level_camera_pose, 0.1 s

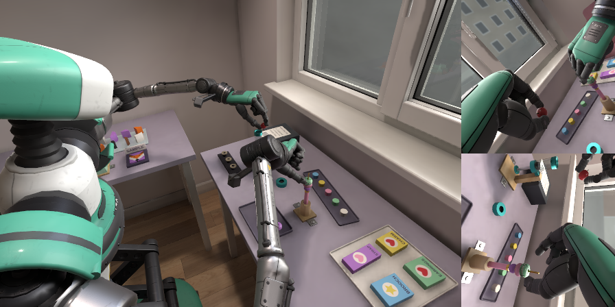R 138 441 505, 64 77 2, -4 0 100, 24, tips 15 20 125, 15 74 126, 6 44 74, -10 40 67, -22 39 60. L 59 371 672, 50 83 -25, -74 56 38, 5, tips 15 -32 124, 16 -59 125, 7 -45 63, -10 -43 56, -22 -42 51. Base. Camera 603, -6 57 82, 99 11 0
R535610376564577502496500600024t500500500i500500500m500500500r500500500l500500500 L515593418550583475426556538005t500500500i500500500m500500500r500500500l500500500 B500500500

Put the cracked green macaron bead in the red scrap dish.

R535611376564576502496500600022t500503500i500497500m500500501l500499500 L515593418550583475426556538000t501486496i502514495
